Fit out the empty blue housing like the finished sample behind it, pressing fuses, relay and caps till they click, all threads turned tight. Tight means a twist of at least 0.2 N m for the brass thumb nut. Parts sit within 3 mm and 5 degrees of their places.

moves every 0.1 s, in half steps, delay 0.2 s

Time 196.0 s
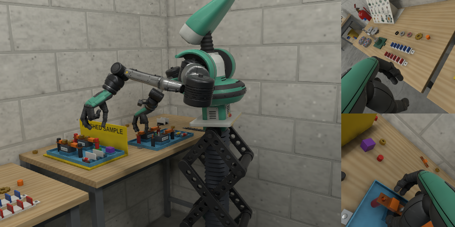C511 R459604663501600501422500562050t515514624i523579625m506579625r490540566l479539560e506540727 L429569545500600500592500538036t515479625i523428626m507428626r490460566l478461559e523535509

R432484493498512501500
R409494494500514500500
R398496494500516500500
R396498493501518502500
R393498492499520503500
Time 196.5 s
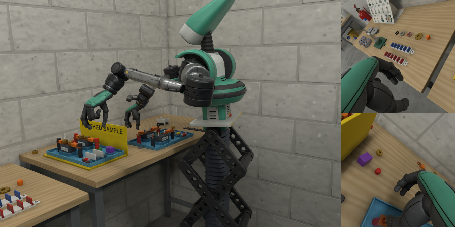C511 R441600662501600500429501570050t515514624i523579625m506579625r490540566l479539560e500538718 L429569545500600500592500538036t515479625i523428626m507428626r490460566l478461559e523535509

R394500494499520503500
R394500494501518502500
R411516493501514502500
R438540495501510502500
R465552499502506504500
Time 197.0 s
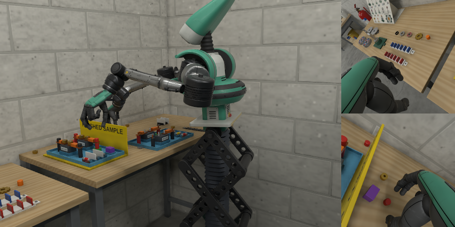C511 R414602660502600500441501581050t515514624i523579625m506579625r490540566l479539560e493538695 L429569545500600500592500538036t515479625i523428626m507428626r490460566l478461559e523535509

R487548501
R498532501
hold
hold
hold
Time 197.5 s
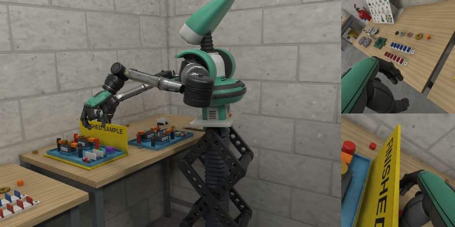C511 R409611660500600500444500583050t515514624i523579625m506579625r490540566l479539560e493543686 L429569545500600500592500538036t515479625i523428626m507428626r490460566l478461559e523535509

R500504500498500501500
R499508498
R500510496
R500510496
R500510496
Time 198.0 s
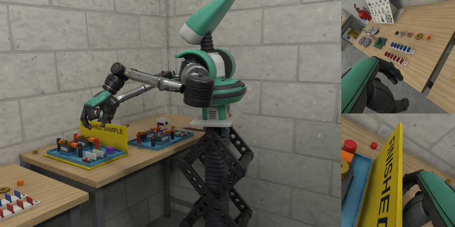C511 R409612659500600499444500583050t515514624i523579625m506579625r490540566l479539560e493544686 L429569545500600500592500538036t515479625i523428626m507428626r490460566l478461559e523535509

R499510498498500501500
R500510500
R501512502
R500512500
R500512500
